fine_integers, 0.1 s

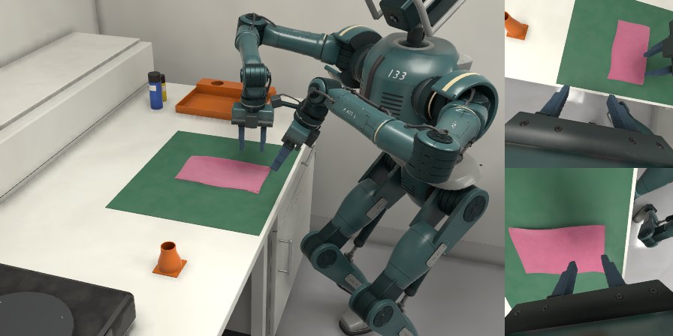R 412 -155 103, 1 -3 -100, -85 53 -2, 45. L 431 40 167, 34 -32 -88, -69 -72 0, 70. Base. Camera 1016 1086 824, -38 -78 -50, -90 44 1
41241,-15514,10275,15132,-27391,505,4520,43117,4023,16658,26812,-10738,6663,6974,0,0,0

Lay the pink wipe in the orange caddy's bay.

40186,-13588,10061,12888,-28623,194,4520,43157,3976,16617,26850,-10720,6654,6974,-1,14,-1
